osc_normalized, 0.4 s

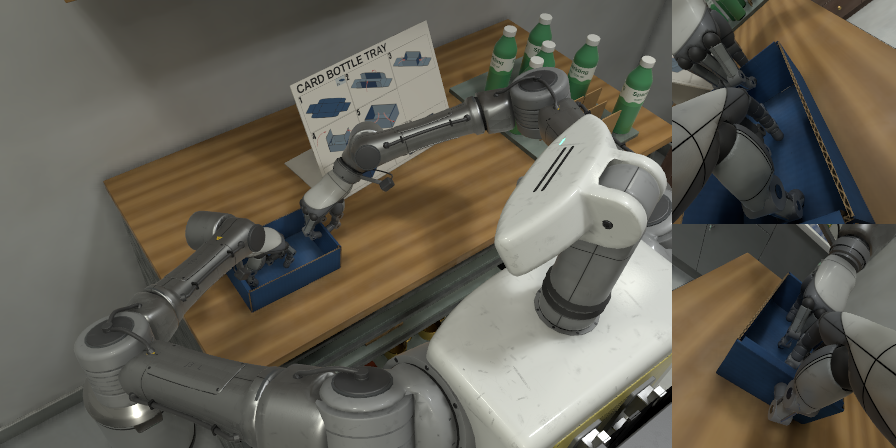R 632 -62 49, 1 5 -100, 3 100 5, 0, tips 18 39 120, 19 61 122, 7 48 67, -11 46 61. L 624 74 16, 2 0 -100, -9 100 0, 42, tips 12 -11 131, 16 -92 133, 6 -47 80, -11 -43 71. Base. Camera -124 428 1115, 54 -38 -75, -56 -83 1

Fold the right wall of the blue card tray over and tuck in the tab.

[0.000, 0.001, -0.032, -0.094, 0.006, 0.011, 1.00, 0.007, 0.008, -0.001, 0.002, 0.004, 0.009, 0.000, 0.000, 0.000, 0.000, 0.000, 0.000, -0.002, -0.001, 0.002, 0.000, 0.000, 0.000, 0.19, 0.000, 0.000, 0.000, 0.006, 0.001, 0.001, 0.000, 0.000, 0.000, 0.000, 0.000, 0.000, 0.000, 0.000, 0.000]
